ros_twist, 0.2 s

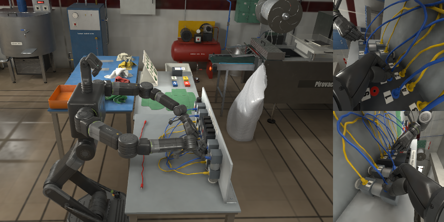R 671 -291 179, 67 0 -75, -6 100 -6, 0, tips 22 39 124, 16 60 125, 7 44 68, -10 41 60, -22 40 55. L 669 -29 113, 65 -1 -76, 7 100 5, 0, tips 21 -41 125, 17 -56 127, 6 -44 68, -10 -42 61, -21 -40 55. Base. Camera 369 -1594 1181, 5 88 -48, 100 -5 3

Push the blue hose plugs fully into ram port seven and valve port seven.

right_twist: {linear: {x: -0.027, y: 0.001, z: -0.004}, angular: {x: 0.10, y: 0.04, z: -0.10}}
right_gripper: {position: 0.000}
right_thumb: {thumb_x: 0.000, thumb_y: 0.000, thumb_z: 0.000}
right_index: {index_x: 0.000, index_y: 0.000, index_z: 0.000}
right_middle: {middle_x: 0.000, middle_y: 0.000, middle_z: 0.000}
right_ring: {ring_x: 0.000, ring_y: 0.000, ring_z: 0.000}
right_little: {little_x: 0.000, little_y: 0.000, little_z: 0.000}
left_twist: {linear: {x: -0.027, y: -0.008, z: -0.002}, angular: {x: -0.09, y: -0.01, z: 0.09}}
left_gripper: {position: 0.000}
left_thumb: {thumb_x: 0.000, thumb_y: 0.000, thumb_z: 0.000}
left_index: {index_x: 0.000, index_y: 0.000, index_z: 0.000}
left_middle: {middle_x: 0.000, middle_y: 0.000, middle_z: 0.000}
left_ring: {ring_x: 0.000, ring_y: 0.000, ring_z: 0.000}
left_little: {little_x: 0.000, little_y: 0.000, little_z: 0.000}
cmd_vel: {linear: {x: 0.000, y: 0.000}, angular: {z: 0.00}}
